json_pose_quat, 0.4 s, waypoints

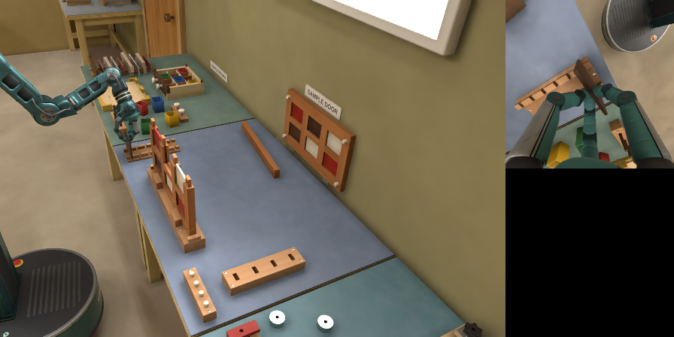R 497 81 87, -7 -1 -100, -61 79 3, 0, tips 0 -6 151, 12 7 153, -6 3 152. Base. Camera 473 -1402 939, 29 77 -57, 95 -32 4
{"arm": {"position": [0.497, 0.081, 0.087], "rotation": [0.036, 0.321, -0.946, -0.005], "gripper": 0.000, "thumb": [0.000, -0.006, 0.151], "index": [0.012, 0.007, 0.153], "middle": [-0.006, 0.003, 0.152]}, "base": [0.000, 0.000, 0.000]}

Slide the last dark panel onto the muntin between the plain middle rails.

{"arm": {"position": [0.497, 0.081, 0.106], "gripper": 0.031, "thumb": [0.000, 0.018, 0.134], "index": [-0.023, -0.013, 0.124], "middle": [0.025, -0.014, 0.123]}, "base": [0.000, 0.000, 0.001]}
